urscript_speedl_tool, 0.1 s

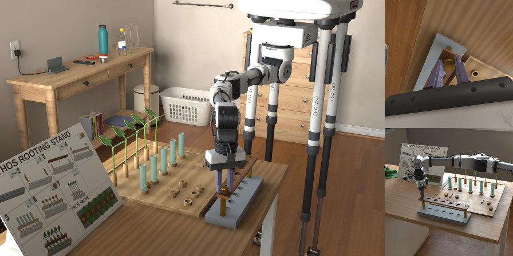R 108 653 1231, 0 100 0, -95 0 -31, 24. Base. Camera 775, 1 35 94, 100 -2 0

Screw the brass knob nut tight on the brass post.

speedl(in_tool([0.000, 0.000, 0.000, 0.00, 0.00, 0.00]), a=5)
rq_move(165)
set_base([0.000, 0.000, 0.00])
